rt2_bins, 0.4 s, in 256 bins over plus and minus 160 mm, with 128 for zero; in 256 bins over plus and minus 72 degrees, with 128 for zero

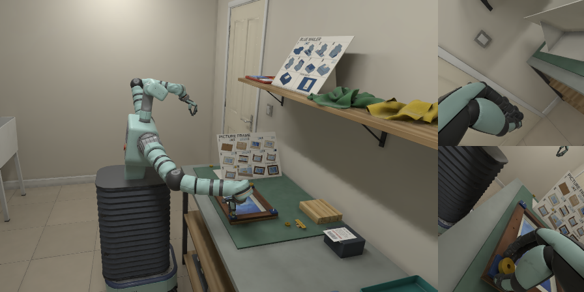R 404 -562 897, 1 1 -100, 15 99 1, 27, tips 13 19 105, 20 59 106, 5 58 105. L 411 361 1155, 1 0 -100, -100 3 -1, 0, tips 12 -36 104, 20 -41 105, 6 -43 105. Base. Camera -44 -1661 1635, 30 90 -33, 95 -30 5

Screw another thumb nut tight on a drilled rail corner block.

0 128 128 128 128 128 133 241 128 134 127 128 126 127 128 125 127 128 128 128 128 128 128 255 128 128 128 128 128 128 128 128 128 128 128 128
